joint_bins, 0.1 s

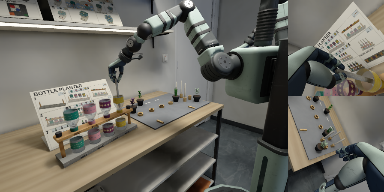R joints 170 -9 -46 121 -69 -34 -42, 389 -235 1132, 1 0 -100, 64 76 1, 81, tips 13 -10 103, 18 89 104, 3 90 105, -11 90 102. L joints 150 8 -83 112 -38 -5 1, 301 620 1092, 0 12 -99, -62 -78 -9, 4, tips 13 -30 104, 20 -47 106, 4 -47 106, -9 -34 55. Torso joints 711. Base. Camera -463 679 1218, 93 -24 -28, -27 -96 -5

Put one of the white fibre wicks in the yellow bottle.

128 128 128 128 128 128 128 255 128 128 128 128 128 128 128 128 128 128 128 128 124 131 132 131 130 136 127 0 128 128 128 128 128 128 128 128 128 128 128 128 128 128 128 128
